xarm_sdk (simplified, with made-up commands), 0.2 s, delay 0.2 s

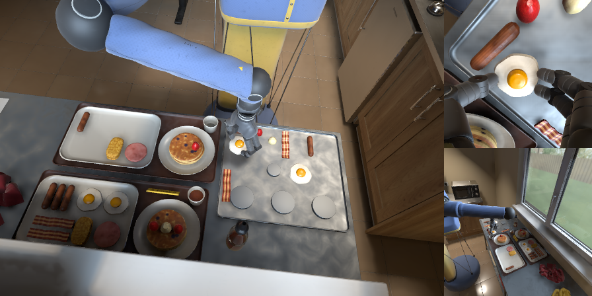R 552 -99 20, 1 1 -100, 76 65 1, 61, tips 0 -44 170, 15 39 169, -15 39 169. Base. Camera 1116 -227 938, -51 6 -86, -1 100 7
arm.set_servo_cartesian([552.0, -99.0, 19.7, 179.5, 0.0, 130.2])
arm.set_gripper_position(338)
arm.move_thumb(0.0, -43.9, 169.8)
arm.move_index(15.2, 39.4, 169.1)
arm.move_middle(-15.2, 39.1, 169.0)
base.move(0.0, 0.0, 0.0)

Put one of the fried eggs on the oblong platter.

arm.set_servo_cartesian([552.3, -99.2, 8.4, 179.2, 0.0, 130.2])
arm.set_gripper_position(238)
arm.move_thumb(0.0, -31.9, 163.8)
arm.move_index(15.2, 31.1, 164.0)
arm.move_middle(-15.2, 31.6, 164.3)
